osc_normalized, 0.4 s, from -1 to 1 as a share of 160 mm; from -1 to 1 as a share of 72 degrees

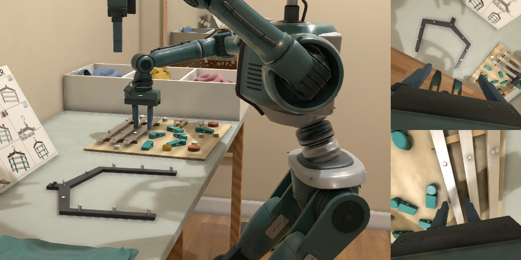R 397 -456 38, 0 -1 -100, 94 -33 0, 36. L 470 -6 361, 0 0 -100, 0 -100 0, 110. Base. Camera 451 1630 556, -11 -96 -25, -99 11 2

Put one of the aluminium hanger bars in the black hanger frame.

[0.001, -0.001, -0.042, 0.000, 0.000, 0.000, 0.34, 0.000, 0.000, 0.000, 0.000, 0.000, 0.000, -1.00, 0.000, 0.000, 0.000]
